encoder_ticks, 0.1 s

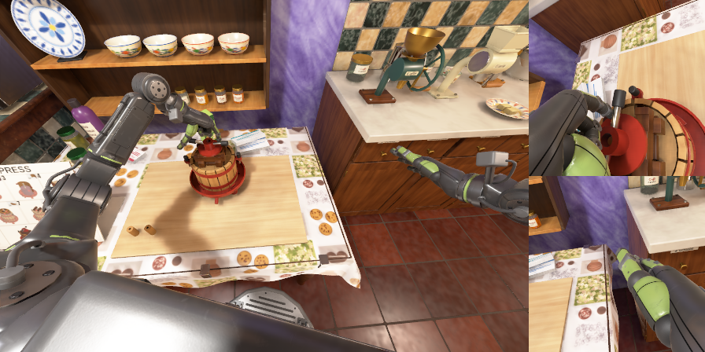R joints 67 83 -75 121 -99 30 -121, 460 -240 285, 7 67 -74, 99 -10 1, 28, tips 55 104 74, 26 141 100, 5 154 102, -18 145 97, -40 123 85. L joints 47 48 -25 90 70 -90 -21, 521 322 247, -11 10 -99, -73 66 15, 87, tips 3 29 113, 17 -100 125, 7 -45 63, -11 -43 56, -22 -42 51. Torso joints 446. Base. Camera 99 18 674, 61 14 -78, 22 -98 0
2812,2995,1189,3421,918,2392,677,28,55,104,74,26,141,100,5,154,102,-18,145,97,-40,123,85,2585,2592,1766,3067,2847,1021,1805,87,3,29,113,17,-100,125,7,-45,63,-11,-43,56,-22,-42,51,446,0,0,2048

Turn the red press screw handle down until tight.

2812,2994,1189,3419,918,2392,676,28,55,104,74,26,144,96,5,154,102,-18,144,98,-40,123,85,2629,2574,1755,3017,2850,1001,1776,84,3,29,113,21,-95,126,7,-45,63,-11,-44,55,-22,-42,51,446,0,0,2048
